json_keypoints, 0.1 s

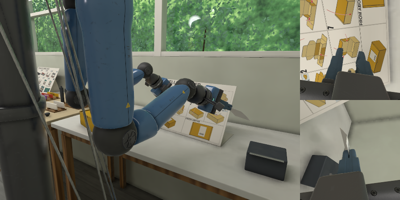R 574 -88 211, 93 -3 -37, 37 -1 93, 0. L 513 213 180, 71 -1 -71, -70 3 -71, 28. Base. Camera -25 -604 405, 43 87 -23, 90 -44 1
{"right": {"points": [463.0, -84.9, 256.1, 570.6, -88.1, 202.0, 578.1, -88.3, 220.8]}, "left": {"points": [428.0, 213.3, 264.9, 496.2, 213.3, 163.3, 530.0, 211.8, 197.3]}, "base": [0.0, 0.0, 0.000]}

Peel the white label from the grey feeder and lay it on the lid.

{"right": {"points": [463.1, -85.2, 256.0, 570.6, -88.2, 202.0, 578.1, -88.5, 220.7]}, "left": {"points": [428.0, 213.1, 265.0, 496.1, 213.1, 163.3, 530.0, 211.6, 197.4]}, "base": [-5.1, 2.7, 0.004]}
